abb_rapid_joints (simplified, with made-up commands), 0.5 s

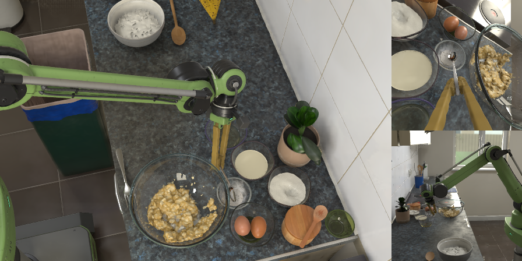R joints -7 36 122 -31 104 -122, 772 -36 71, -20 -53 -83, -76 -45 47, 3. Torso joints 219. Camera 559 -555 1241, 13 47 -87, 97 -24 2
MoveAbsJ [-7.3,35.7,122.5,-31.0,104.4,-122.1], v10, fine, tool0;
g_MoveTo 2.9;
Set_torso [218.7];

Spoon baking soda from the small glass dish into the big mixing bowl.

MoveAbsJ [-6.4,40.0,120.9,-30.8,113.0,-135.1], v40, fine, tool0;
g_MoveTo 0.0;
